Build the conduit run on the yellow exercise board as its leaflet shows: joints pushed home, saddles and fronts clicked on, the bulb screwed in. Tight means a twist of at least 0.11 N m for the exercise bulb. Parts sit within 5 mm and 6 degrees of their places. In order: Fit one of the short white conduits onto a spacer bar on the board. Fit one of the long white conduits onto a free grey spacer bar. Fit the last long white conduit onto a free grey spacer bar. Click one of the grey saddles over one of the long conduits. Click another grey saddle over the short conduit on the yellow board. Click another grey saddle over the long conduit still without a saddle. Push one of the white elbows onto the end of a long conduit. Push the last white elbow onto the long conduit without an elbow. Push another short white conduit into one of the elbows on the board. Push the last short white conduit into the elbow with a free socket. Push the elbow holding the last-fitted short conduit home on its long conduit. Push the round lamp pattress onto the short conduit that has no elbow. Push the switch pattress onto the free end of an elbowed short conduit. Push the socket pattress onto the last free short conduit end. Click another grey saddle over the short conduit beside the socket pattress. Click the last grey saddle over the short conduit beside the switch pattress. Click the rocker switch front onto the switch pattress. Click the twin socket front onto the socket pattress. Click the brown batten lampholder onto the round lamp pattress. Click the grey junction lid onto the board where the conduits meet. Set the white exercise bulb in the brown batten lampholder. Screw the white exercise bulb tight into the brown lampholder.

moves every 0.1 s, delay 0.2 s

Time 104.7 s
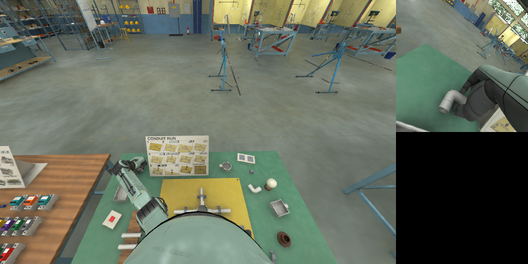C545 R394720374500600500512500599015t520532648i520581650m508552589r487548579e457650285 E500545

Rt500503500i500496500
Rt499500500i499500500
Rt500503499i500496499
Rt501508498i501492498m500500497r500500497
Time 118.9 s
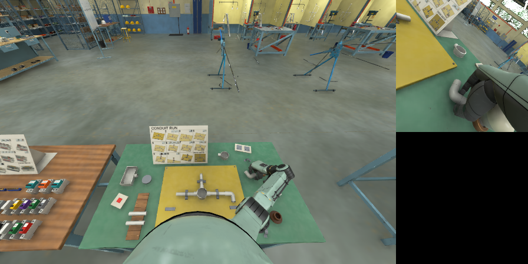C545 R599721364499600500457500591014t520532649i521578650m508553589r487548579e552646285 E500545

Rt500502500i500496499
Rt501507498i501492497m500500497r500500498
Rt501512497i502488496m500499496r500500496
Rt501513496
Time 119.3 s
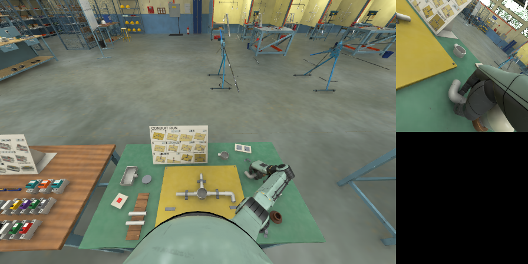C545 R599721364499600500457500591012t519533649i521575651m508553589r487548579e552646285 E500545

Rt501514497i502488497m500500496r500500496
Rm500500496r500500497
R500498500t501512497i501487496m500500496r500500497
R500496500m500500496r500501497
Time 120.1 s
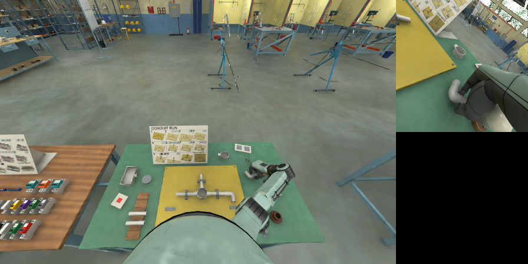C545 R599717364500600500458500591010t519534648i521574650m508552580r487550571e551647284 E500545

R494464499500513500500
R483473498500514500500
R474480497500515500500m500501499r500501499
R470482496500515500500
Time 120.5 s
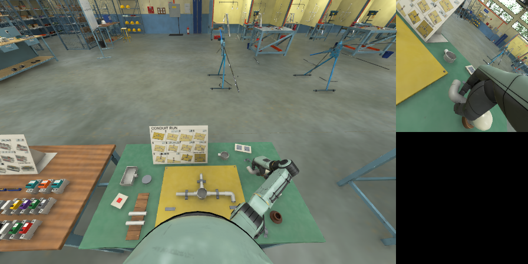C545 R597703364500600500474500597011t520534649i521574650m508553576r487551568e543654279 E500545

R463485495500516501500
R455491494499518501500
R447495494499519500500
R441497493500520500500
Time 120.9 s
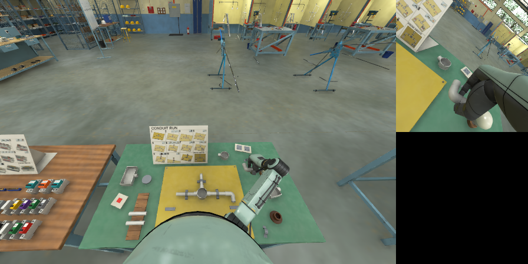C545 R582695362500600501498499600011t520534649i521574650m509554576r487551567e527662271 E500545

R439499493500520501500
R441500495500519501500
R445501498500517500500
R448502501500516500500
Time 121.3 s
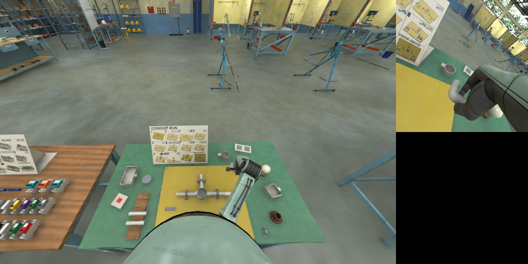C545 R557694359500600500529500596011t520534649i521574650m509554576r487551567e510668258 E500545

R450502504500516501500
R452502506500516501500
R453502508500516501500
R454502509499516501500
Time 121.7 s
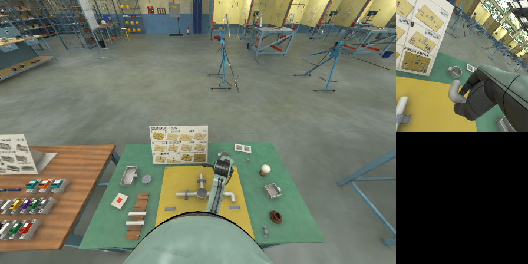C545 R534695359500600501552499585011t520534649i521574650m509554576r487551567e503669253 E500545

R452502511499516501500
R450502514500517501500
R448503516500518501500
R444503519500519501500
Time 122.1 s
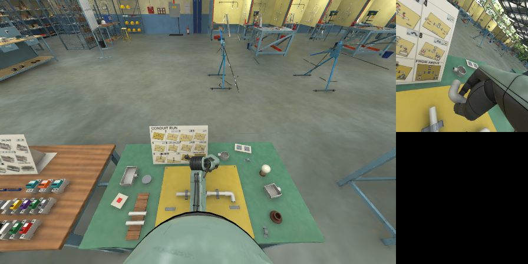C545 R512696363500600501572499569011t520534649i521574650m509554576r487551567e499668260 E500545

R441503521499520501500
R442503522499520501500
R446503522500519500500
R452502520500516500500
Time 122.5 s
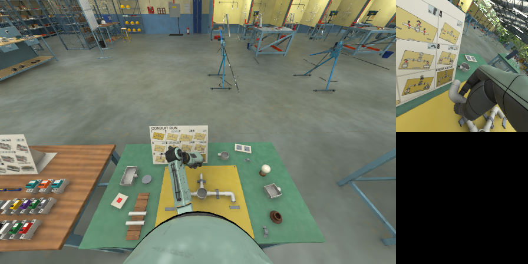C545 R488697372500600501589499545011t520534649i521574650m509554576r487551567e488663278 E500545

R457501519500515501500
R462502518500514501500
R466502516500512501500
R468502515500511501500
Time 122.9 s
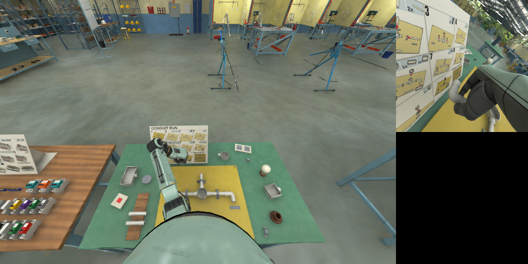C545 R467698380501600501598499520011t520534649i521574650m509554576r487551567e474651295 E500545

R473501513500509501500
R479500510500507501500
R488500506500504501500
hold
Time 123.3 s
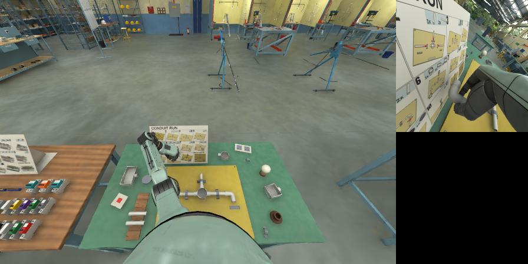C545 R454699386501600501600499505011t520534649i521574650m509554576r487551567e465639306 E500545

R500500500
hold
hold
B496500500
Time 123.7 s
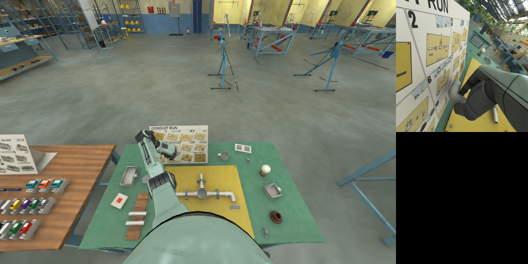C545 R451699387501600501600499502011t520534649i521574650m509554576r487551567e464638308 E500545

B488500500
B477500500
B467500499
B459500499
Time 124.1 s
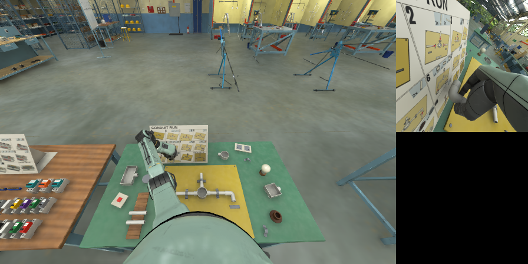C545 R452700387501600500600499503011t520534649i521574650m509554576r487551567e464638304 E500545

B452500499
B446500500
B443500500
B443500499
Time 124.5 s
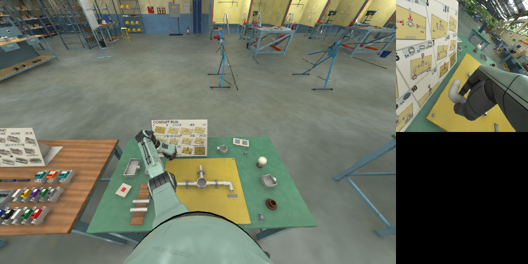C545 R452699387501600500600499503011t520534649i521574650m509554576r487551567e464638304 E500545

B443500499
B447500499
B453500500
B460500500
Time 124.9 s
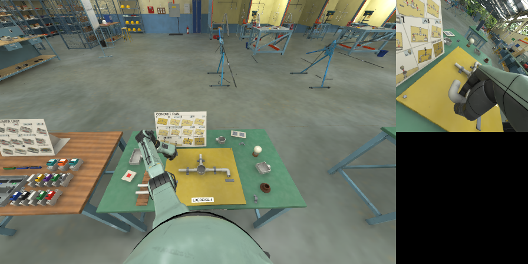C545 R451699387501600501600499503011t520534649i521574650m509554576r487551567e464638305 E500545

B468500500
B478500499
B489500500
hold
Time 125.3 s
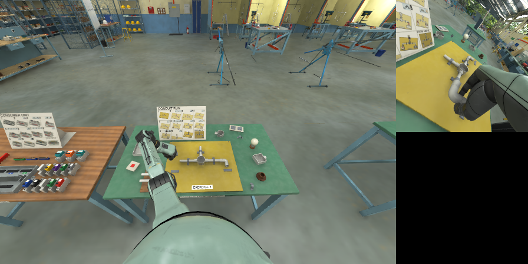C545 R452699388501600501600499503011t520534649i521574650m509554576r487551567e464638307 E500545

hold
hold
hold
hold
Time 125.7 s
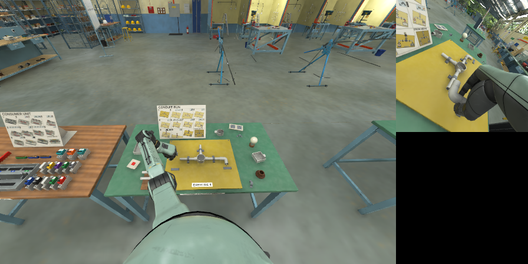C545 R452700387501600501600499503011t520534649i521574650m509554576r487551567e464638307 E500545

hold
hold
R500502501
R500506501
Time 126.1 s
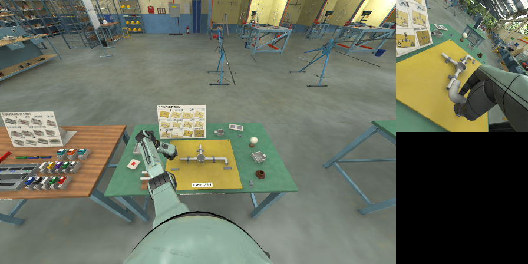C545 R451699387501600501600499503011t520534649i521574650m509554576r487551567e464638308 E500545

R499512500
R499522501
R498529502
R498530503
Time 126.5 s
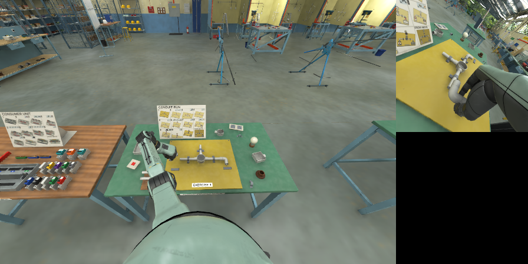C545 R451704388501600500600499503011t520534649i521574650m509554576r487551567e463636309 E500545

R499527502
R502518501
R504510500
R503505499
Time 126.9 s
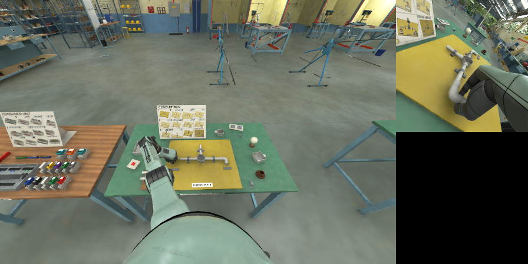C545 R451716388501600500600499503011t520534649i521574650m509554576r487551567e461630313 E500545

hold
hold
R502501500
R504501500
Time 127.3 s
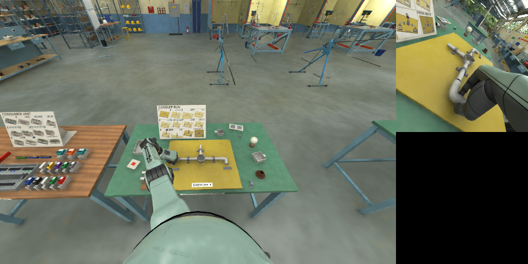C545 R452718388500600501600500503011t520534649i521574650m509554576r487551567e461631313 E500545

R506501500500501500500
R507501500
R506501500
R506501499
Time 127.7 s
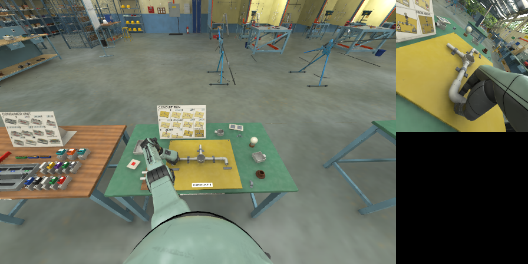C545 R454718389500600501600500502011t520534649i521574650m509554576r487551567e463632312 E500545

R506501499
R506501499
R506501498
R506501498
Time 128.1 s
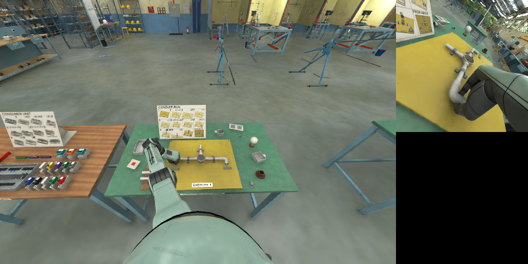C545 R456718388500600501600500502011t520534649i521574650m509554576r487551567e465635311 E500545

R506501498
R504501499
hold
hold
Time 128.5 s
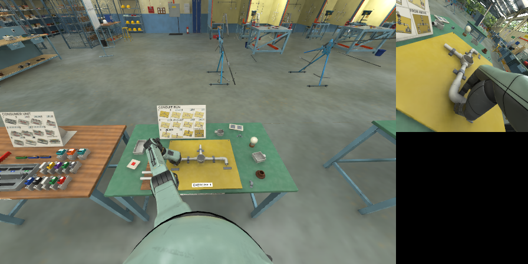C545 R458718388500600501600500502011t520534649i521574650m509554576r487551567e466638309 E500545

R501500500t501509498i501493498
Rt500502500i500498500
R501499500t500499500i500501500
hold
R500499500t500499500i500501500
R500497500i500501500
R500489500t500497500i499504500
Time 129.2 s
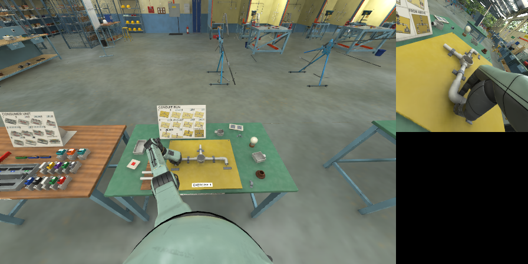C545 R459718387500600501600500502014t519532649i521575650m509554576r487551567e466638309 E500545

R500482500t501493499i499509499m500499505r500498504
R500479500t500494500r500499506
R500481500t500497500i499506500m500499509r500500508
R500489500t500501500m499499509r500499507
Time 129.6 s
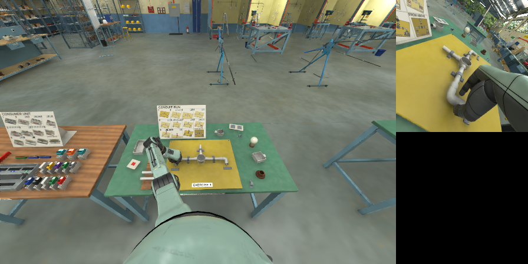C545 R458712388500600501600500502021t520527648i520581650m509553578r487550569e467640307 E500545

Rm499500507r500499506
Rm500499504r500498504
Rm500500502
hold
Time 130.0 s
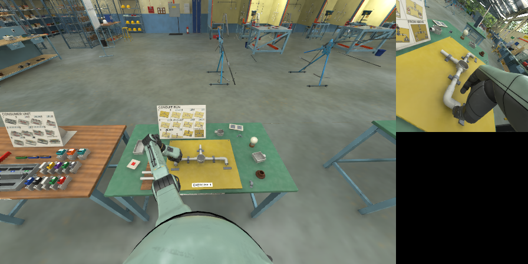C545 R459708387500600501600500502023t520527648i519586650m508552588r487549578e468640307 E500545

Rt500496501i501505501m499501506
Rt499484503i500518502m499506527
Rt500472502i507530501m498533552
Rt500468499i507528499m499561553
Rt500475496i507521496m501566532
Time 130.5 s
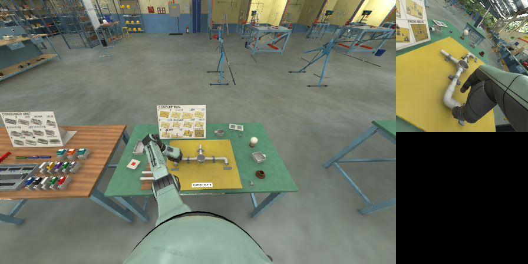C545 R458708387500600501600500502039t519517651i520598652m508553606r487548579e467640307 E500545

Ri506511498m503538509
Rm502519499
Rm501507499
hold
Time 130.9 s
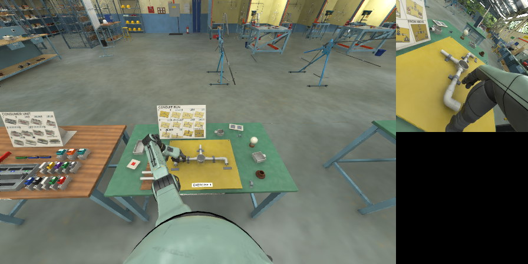C545 R458708387500600501600500502114t519488648i529623650m508620650r487548579e467640307 E500545

R500498500500499500500t500507501i500495501m500496500
R499495499500496500500t500510501i500491501m500491500
R495491498500491500500t500512501i500488501m500488500
R488489496500486500500t500511500i500489500m500489500
